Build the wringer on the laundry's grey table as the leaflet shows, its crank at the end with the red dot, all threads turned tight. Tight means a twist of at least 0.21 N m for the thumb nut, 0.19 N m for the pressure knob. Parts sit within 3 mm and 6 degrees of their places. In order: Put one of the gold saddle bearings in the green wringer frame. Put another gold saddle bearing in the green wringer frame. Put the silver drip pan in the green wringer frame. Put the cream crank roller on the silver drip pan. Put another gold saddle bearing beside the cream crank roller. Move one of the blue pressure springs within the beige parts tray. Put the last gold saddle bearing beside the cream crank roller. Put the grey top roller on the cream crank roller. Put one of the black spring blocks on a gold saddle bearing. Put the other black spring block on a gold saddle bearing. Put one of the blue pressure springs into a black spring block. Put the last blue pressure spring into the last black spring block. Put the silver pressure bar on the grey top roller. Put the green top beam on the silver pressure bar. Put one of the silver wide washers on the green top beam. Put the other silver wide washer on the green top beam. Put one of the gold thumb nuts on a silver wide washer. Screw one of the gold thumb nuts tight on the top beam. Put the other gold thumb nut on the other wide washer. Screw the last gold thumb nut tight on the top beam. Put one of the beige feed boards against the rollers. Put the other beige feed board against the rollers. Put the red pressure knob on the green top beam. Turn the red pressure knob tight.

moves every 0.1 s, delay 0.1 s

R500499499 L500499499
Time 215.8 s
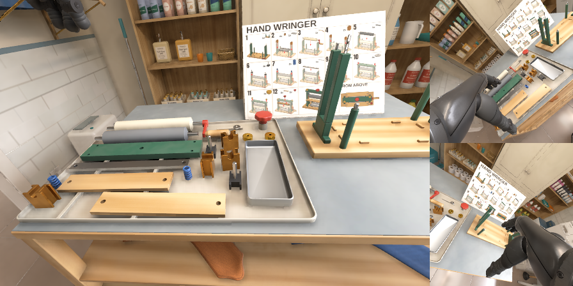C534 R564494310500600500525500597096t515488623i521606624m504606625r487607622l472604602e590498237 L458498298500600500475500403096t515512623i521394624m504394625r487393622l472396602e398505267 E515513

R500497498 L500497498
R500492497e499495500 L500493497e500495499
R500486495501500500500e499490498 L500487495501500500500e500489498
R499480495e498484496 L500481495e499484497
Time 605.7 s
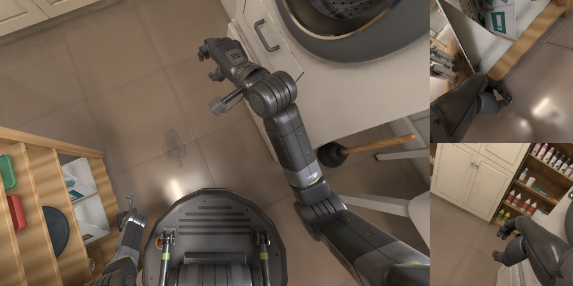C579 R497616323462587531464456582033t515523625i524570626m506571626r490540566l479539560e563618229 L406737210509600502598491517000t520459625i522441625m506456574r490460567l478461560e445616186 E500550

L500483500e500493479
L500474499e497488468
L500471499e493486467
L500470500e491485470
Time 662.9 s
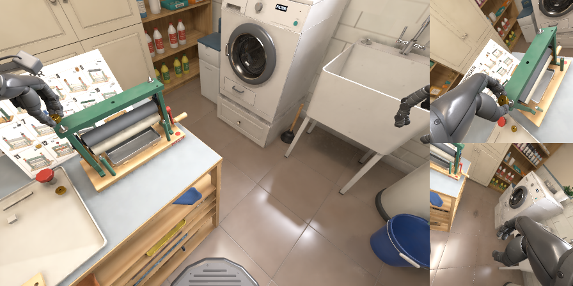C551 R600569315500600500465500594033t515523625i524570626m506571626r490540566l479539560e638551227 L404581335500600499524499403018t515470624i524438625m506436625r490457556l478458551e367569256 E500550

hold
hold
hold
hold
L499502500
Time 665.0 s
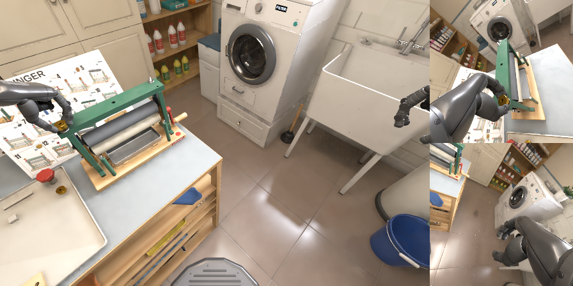C551 R600569315500600500465500594033t515523625i524570626m506571626r490540566l479539560e638551228 L404586335499600499451499413018t515470624i524438625m506436625r490457556l478458551e365564247 E500550

L501499501500562500500
L501499501499563500500
L502499501499564501500e522497555
L502499501499563501500e517477547
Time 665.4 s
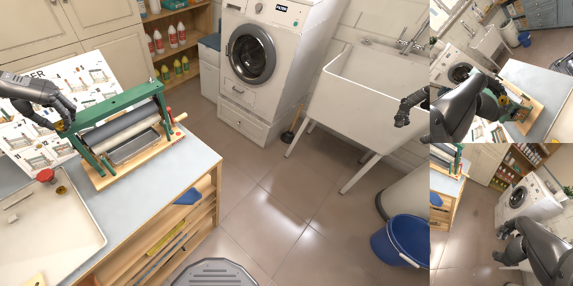C551 R600569315500600500465500594033t515523625i524570626m506571626r490540566l479539560e639551227 L404586335500600500403500477018t516470624i524438625m506437625r490457556l478458551e372573263 E500550

L502498501500554501500e510466533
L502498501500541500500e505461521
L502499500500532500500e503461514
L502499500500529501500t499472489e504459512
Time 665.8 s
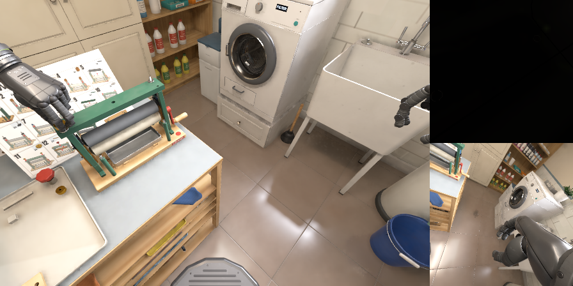C551 R600569315500600500465500594033t515523625i524570626m506571626r490540566l479539560e639551227 L404586335500600500409500542018t518471624i524438625m506437624r490457556l478458551e376563277 E500550

Re499499499 L502499500500524501500e505463510
L501498500499514501500
hold
hold
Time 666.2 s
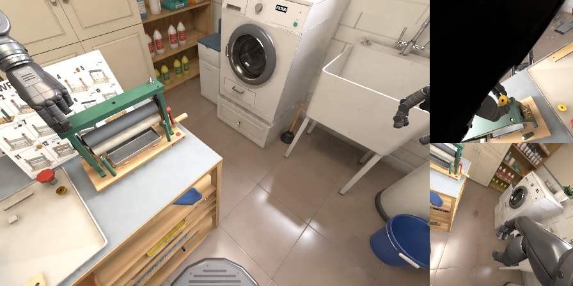C551 R600570315500600500465500594033t515523625i524570626m506571626r490540566l479539560e638551227 L403586335500600500424500565018t517471624i524438625m506437624r490457556l478458551e377550280 E500550

L502499500t499476491i498512496m500509496
Lt500490497i499505498m500504498
Lt500501500i500499500m499500500
Lt500501500m500499500
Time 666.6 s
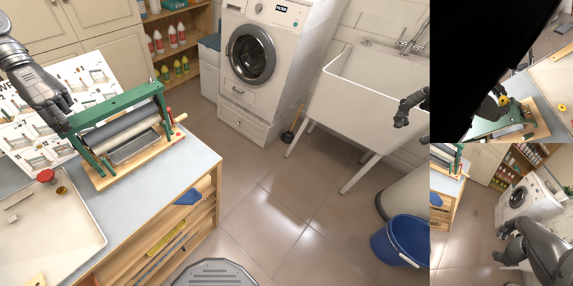C551 R600570315500600500465500594033t515523625i524570626m506571626r490540566l479539560e639551227 L404586335500600500424500565019t517472624i524437625m506437625r490457556l478458551e378550281 E500550

L501499500t500501500i500498500m500498500
Lt500501500i500498500m500497500
Lt499503500i500495500m500495500
Lt498509499i500490500m500490500r500502503l500501501
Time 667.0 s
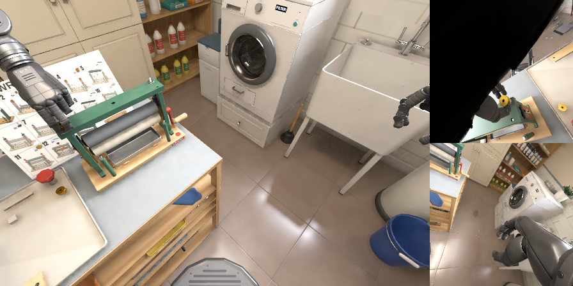C551 R600570315500600500465500594033t515523625i524570626m506571626r490540566l479539560e638551227 L404586335499600500424500565025t518475625i524435625m506434625r490457556l478458551e377550281 E500550

Lt497509499r500502506l501502505
Lt498505500r500501505l500502504
Lr500500503l501502504
Lt500499500r500500502l501502503
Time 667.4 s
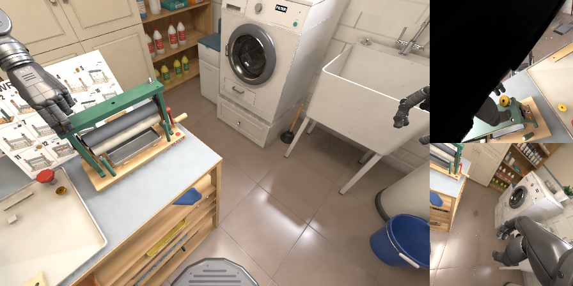C551 R600570315500600500465500594033t515523625i524570626m506571626r490540566l479539560e638551227 L404586335499600500424499565042t515483624i524426625m506425625r490459561l478460555e377550281 E500550

Lt500499500m501500501r500500502l501501503
L506500497500497500500r500500502
L513500495500493500500r500500502
L515500496501490500500r500500502l500499501
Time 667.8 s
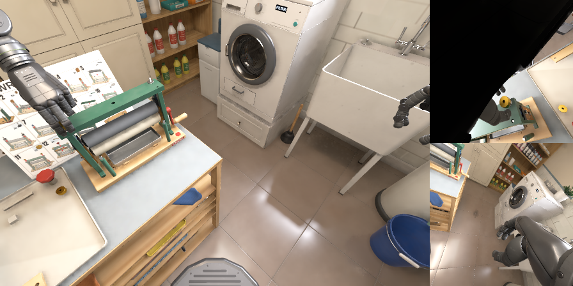C551 R600570315500600500465500594033t515523625i524570626m506571626r490540566l479539560e638551227 L405586334499600500422499563042t515482624i524425625m507425626r490459564l479462558e377550280 E500550

L511500500501489500500
L509500502500489499500t500495500r500501501l500499501
L508499502500489499500t500493500r500501501
L508499501500489499500t501491499
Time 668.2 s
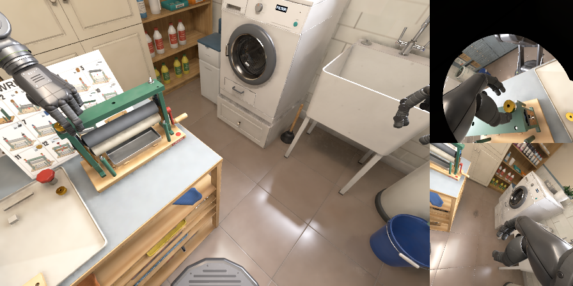C551 R600570315500600500465500594033t515523625i524570626m506571626r490540566l479539560e639551227 L409587335499600500414499551048t514488625i524425625m507425626r490460565l479461559e376551278 E500550

L508499500500489500500t501490499e496498494
L508499499500489500500t502489499e495496492
L508499498500489500500t504489499
L507499497500488500500t505489499
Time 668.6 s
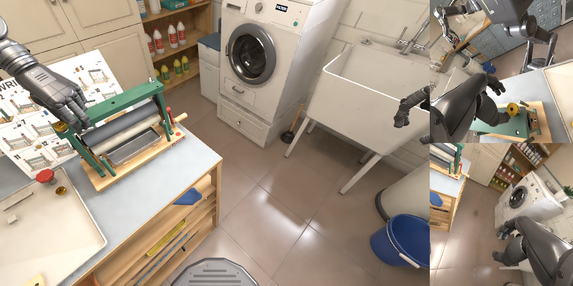C551 R600570315500600500465500594033t515523625i524570626m506571626r490540566l479539560e638551227 L412586335499600500407499536043t511483624i524425625m507425626r490460566l479461559e374549274 E500550

L506499496500488500500t507491499
L504499495500488500500
L502499495500489499500t507498500
L500500495500489499500t506501501
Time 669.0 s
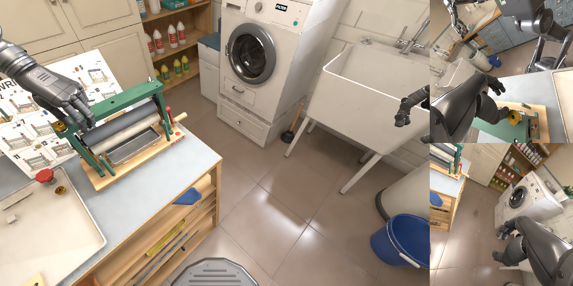C551 R600569315500600500465500594033t515523625i524570626m506571626r490540566l479539560e638551227 L414586334499600500403499523034t514474623i524425625m507425626r490460566l479461559e372550272 E500550

L498500496500488500500t504504501
L497500496500488500500t501505501
L496500497500489500500t500507501
L494500498500489500500t499508501
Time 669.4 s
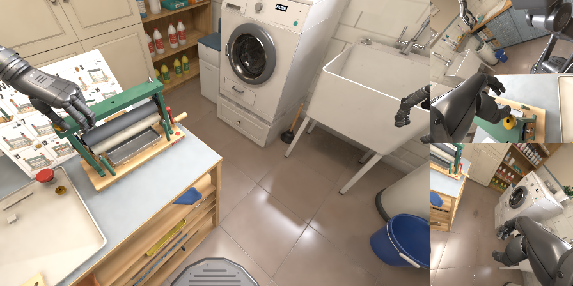C551 R600569315500600500465500594033t515523625i524570626m506571626r490540566l479539560e638551227 L414586333499600500400499508034t518474623i524425625m507425626r490460566l479461559e370550267 E500550

R499499500 L493500499500489500500t499509501
L492501501501489500500t498510501
L492501502501489500500t497511501
L491501504500489500500t496512501
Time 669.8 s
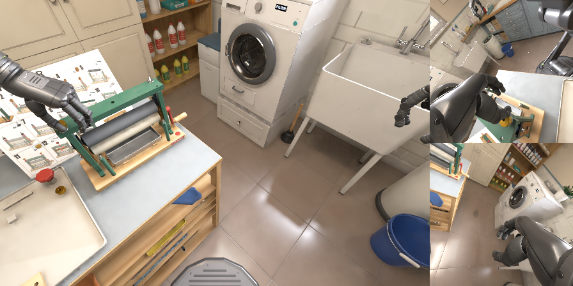C551 R600569315500600500465500594033t515523625i524570626m506571626r490540566l479539560e638551228 L412586333499600500400499492036t519476624i524425625m507425626r490460566l479461559e367550262 E500550

L490501505500489500500t495513501
L491501506500489500500t493512501
L491501506500489500500t492509500
L493501507500489500500t492505500
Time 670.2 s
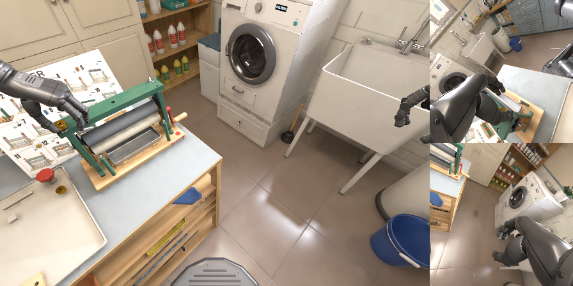C551 R600569315500600500465500594033t515523625i524570626m506571626r490540566l479539560e638551228 L410586334499600500402499478046t519487625i524425625m507425626r490460566l479461559e367550260 E500550

L494500508501489500500t493501500
L496500508501490500500t495497500
L496499508500489500500t498495500
L497500508500489500500t500494499
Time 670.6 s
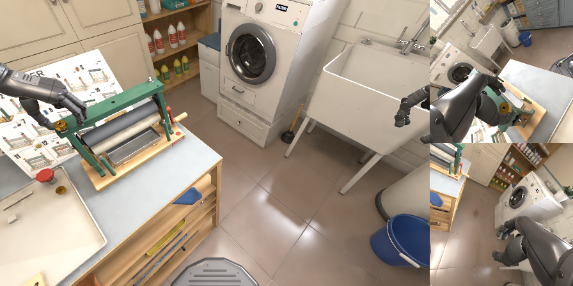C551 R600569315500600500465500594033t515523625i524570626m506571626r490540566l479539560e638551228 L408586336499600500407499464049t511490625i524425625m507425626r490460566l479461559e366551257 E500550

L498499508500489500500t501493499
L499500508500489500500t501492499
L500499509500489500500t501491499
L502499509501490500500t501491499
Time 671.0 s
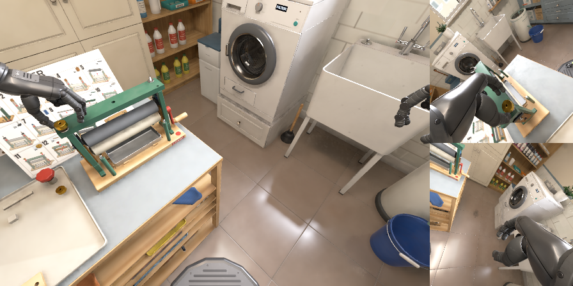C551 R600569315500600500465500594033t515523625i524570626m506571626r490540566l479539560e639551228 L406586339499600500413499450046t512487624i524425625m507425626r490460566l479461559e366551257 E500550

L503499508501490500500t503491499
L504499507500489500500
L504499507500489500500t504491500
L505499507500489500500t505491500
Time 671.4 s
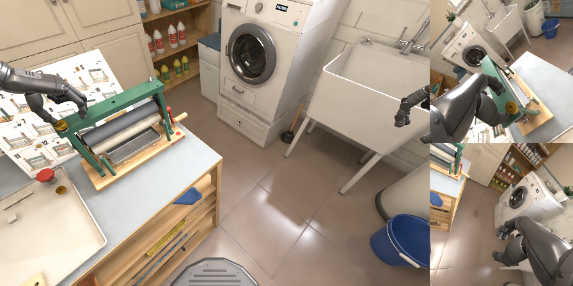C551 R600569315500600500465500594033t515523625i524570626m506571626r490540566l479539560e639551228 L407586342499600500422499438044t511484624i524425625m507425626r490460566l479461559e366551256 E500550

L506499506500489500500t506491500
L507499504500489500500
L508499503500489500500t507495500e499497498
L507499501500489500500e498497497
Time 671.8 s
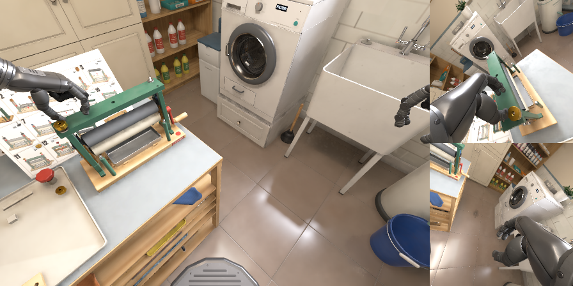C551 R600569315500600500465500594033t515523625i524570626m506571626r490540566l479539560e639551227 L408586344499600500433500426035t513476624i524425625m507425626r490460566l479461559e366550256 E500550

L506500499500489500500t507501500e498498496
L505501498500489500500t506503500e499500496
L504501497500489500500t505505500e499500495
L502500495500489500500t503507501e498500493
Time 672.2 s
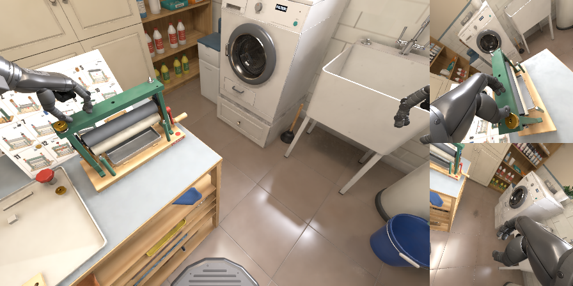C551 R600570315500600500465500594033t515523625i524570626m506571626r490540566l479539560e638551227 L410586344499600500443500418034t518474623i524425625m507425626r490460566l479461559e366550255 E500550

L500500494500489500500t501508501e498500492
L499500495500488500500t498508501e499500492
L497501495500489500500t497508501e498500493
L496501494500489500500t496509501e498500492
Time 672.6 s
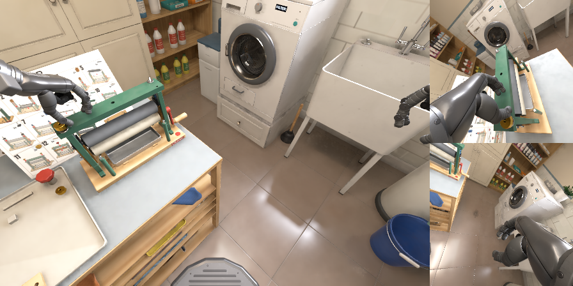C551 R600570315500600500465500594033t515523625i524570626m506571626r490540566l479539560e638551227 L410586343499600500456500410037t520477624i524425625m507425626r490460566l479461559e365550253 E500550

L494501494500489500500t496509501
L492501495500489500500t495510501
L491501495500489500500t494509500
L491501496500489500500t493507500
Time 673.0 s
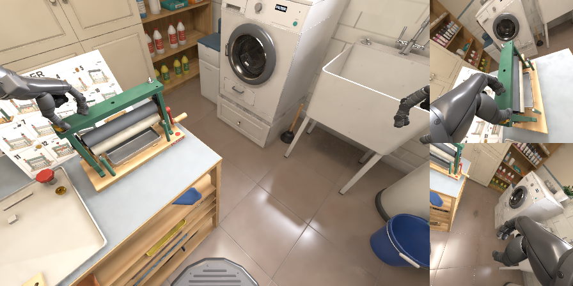C551 R600570315500600500465500594033t515523625i524570626m506571626r490540566l479539560e638551227 L409586341500600501470500405042t519482625i524425625m507425626r490460566l479461559e364550250 E500550

L491500497500489501500t492505499
L490500498499489501500
L490500499499489500500t493500499
L490500501500489500500t494497500
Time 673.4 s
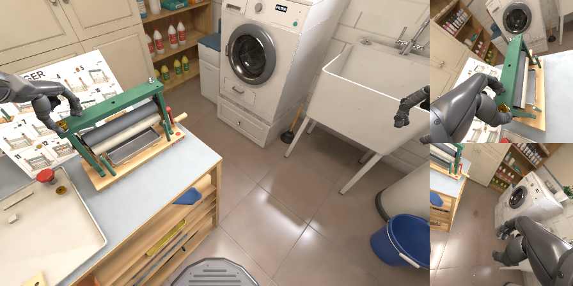C551 R600570315500600500465500594033t515523625i524570626m506571626r490540566l479539560e638551228 L406586339499600500485500401048t515489624i524425625m507425626r490460566l479461559e364550248 E500550

L490500501500490500500t495495500
L491500502500490500500t498493500
L492500503500489500500t500493500
L493500503500489500500t501493500
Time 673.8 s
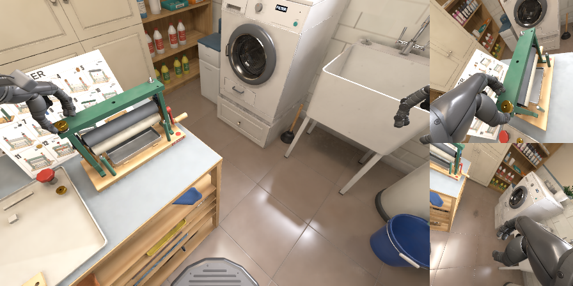C551 R600570315500600500465500594033t515523625i524570626m506571626r490540566l479539560e638551228 L402586339500600500500500400047t511487624i524425625m507425626r490460566l479461559e364550247 E500550

L493500504500489501500t502492500
L494500505500489501500t503492499
L495500507500489500500t503492499
L495500507500489500500t504491499
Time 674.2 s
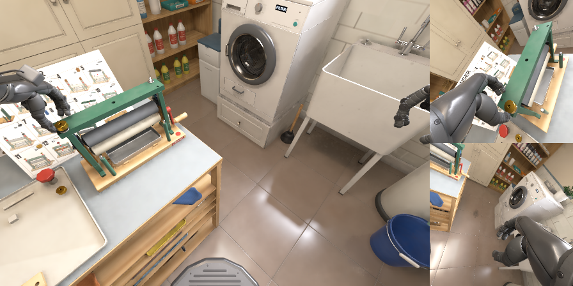C551 R600570315500600500465500594033t515523625i524570626m506571626r490540566l479539560e638551228 L400587340499600500515500401045t511485624i524425625m507425626r490460566l479461559e364550249 E500550

L496499508500490500500
L498499508500489500500t505491499
L499499508500489500500t506492499
L500500506500492500500t507493500
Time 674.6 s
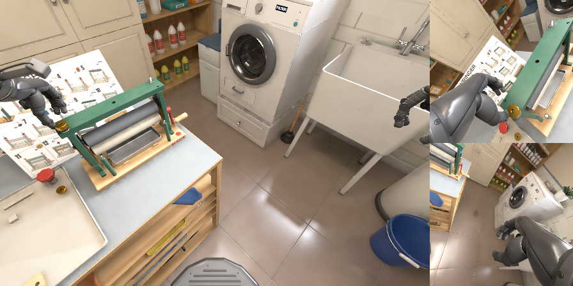C551 R600570315500600500465500594033t515523625i524570626m506571626r490540566l479539560e639551228 L398586342499600500529500404040t511481624i524425625m507425626r490460566l479461559e365550251 E500550

hold
Lt507498501
Lt506501501
Lt506504501
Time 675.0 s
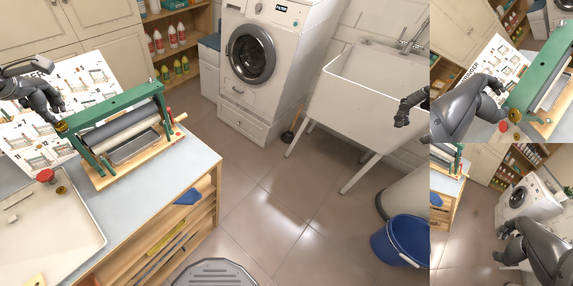C551 R600570315500600500465500594033t515523625i524570626m506571626r490540566l479539560e638551228 L397586343499600500534500406034t514474624i524425625m507425626r490460566l479461559e365550253 E500550

Lt505505501
L504500501t505507500
L505500503t505508500
L506500505t505509500
L508500505t505509501
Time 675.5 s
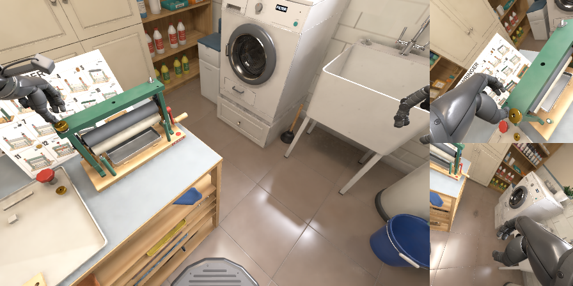C551 R600570315500600500465500594033t515523625i524570626m506571626r490540566l479539560e639551227 L397586344499600500534500406036t515476624i524425625m507425626r490460566l479461559e366550253 E500550

L510500505t506508501
L511500503t506508501
L511500502t506509501
L511501500t506511501
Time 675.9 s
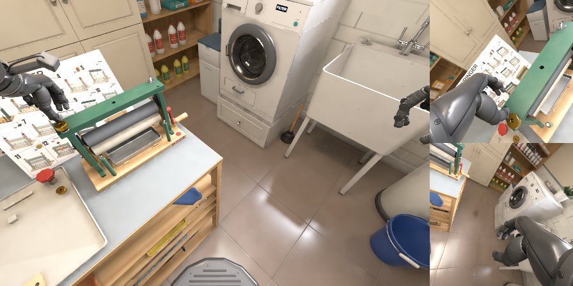C551 R600570315500600500465500594033t515523625i524570626m506571626r490540566l479539560e639551227 L399586346499600500534501406037t515478623i524425625m507425626r490460566l479461559e366550256 E500550

L511501498
L509502496t503512501
L507502494
L505502494t498510501
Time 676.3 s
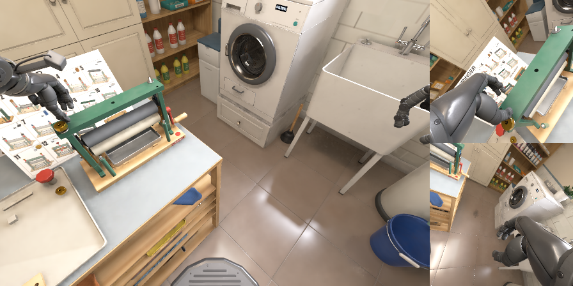C551 R600570315500600500465500594033t515523625i524570626m506571626r490540566l479539560e638551227 L402586346499600500534501406042t522482624i524425625m507425626r490460566l479461559e366550257 E500550

L504501493t496508501
L502501493t495506501
L501501493t494503500
L501501493t493501500
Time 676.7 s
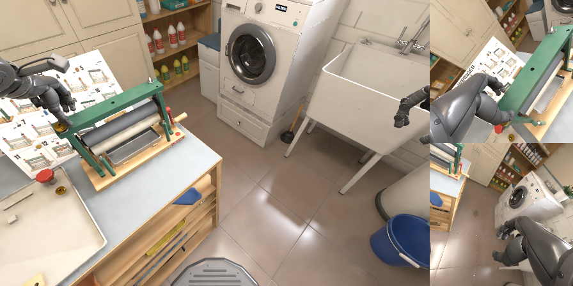C551 R600570315500600500465500594033t515523625i524570626m506571626r490540566l479539560e638551227 L404586344499600500534501406048t521488625i524425625m507425626r490460566l479461559e366550256 E500550

L500500494t492499499
L499500494t492499499
L498500494t492498499
L497500494t492497499
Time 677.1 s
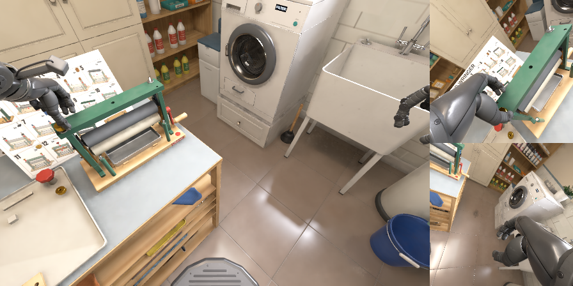C551 R600570315500600500465500594033t515523625i524570626m506571626r490540566l479539560e638551227 L404586342499600500534501406046t518487625i524425625m507425626r490460566l479461559e365550255 E500550

L495500494t492497499
L494500495t492496499
L493500496t492495499
L493500498t493494499
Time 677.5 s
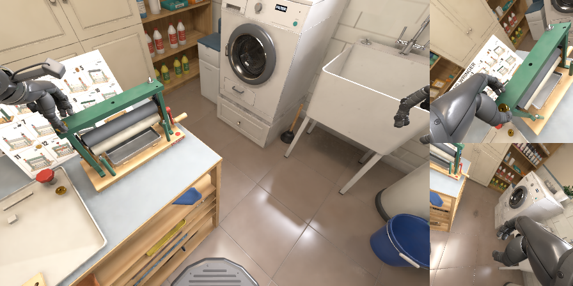C551 R600570315500600500465500594033t515523625i524570626m506571626r490540566l479539560e638551228 L403586340499600500534501406046t515487625i524425625m507425626r490460566l479461559e365550253 E500550

L492500499t495493499
L492500501t497492499
L492500502t499491499
L494500503t500491499
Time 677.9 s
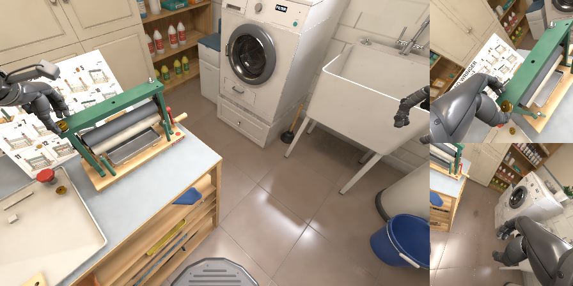C551 R600570315500600500465500594033t515523625i524570626m506571626r490540566l479539560e638551228 L401586339499600500534500406045t510486624i524425625m507425626r490460566l479461559e365550251 E500550

L494500504t501490499
L495500505t503490499
L495500506t504490499
L497500506t505491500
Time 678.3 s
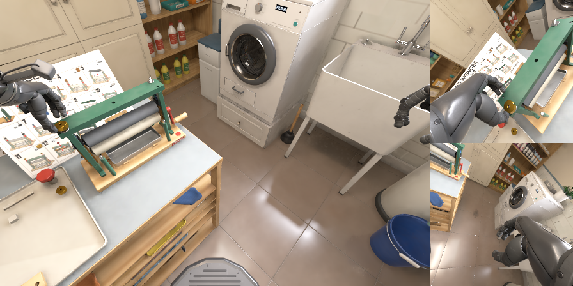C551 R600570315500600500465500594033t515523625i524570626m506571626r490540566l479539560e638551228 L399587339499600500534500406043t509483624i524425625m507425626r490460566l479461559e365550251 E500550

L498500507t506492500
L499500508t507494500
L500500508t507495500
L501499509t508496500
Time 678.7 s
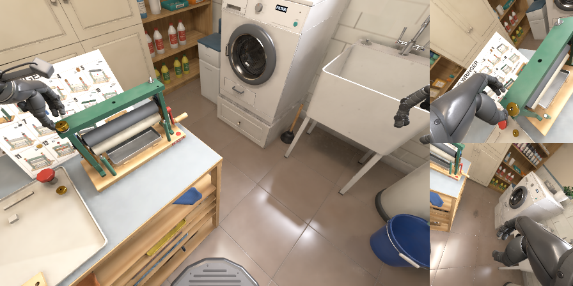C551 R600570315500600500465500594033t515523625i524570626m506571626r490540566l479539560e638551228 L398587341499600500534500406038t511479624i524425625m507425626r490460566l479461559e365551252 E500550

L503499509t508497500
L504500509t508499500
Re499500500 L506500507t508501500e502496507
L507500506t507503500
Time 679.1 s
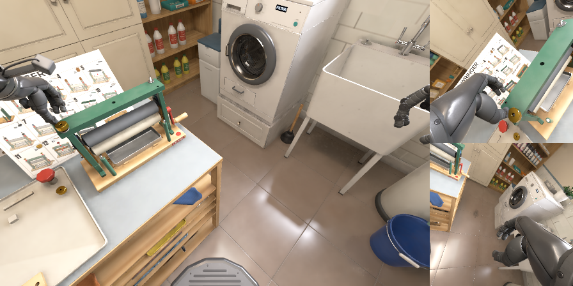C551 R600570315500600500465500594033t515523625i524570626m506571626r490540566l479539560e639551228 L397587344499600500534500406035t514475624i524425625m507425626r490460566l479461559e366550254 E500550

L508500505t506505501
L508501504t504507501
L508501502t503508501
L509501501t502509501
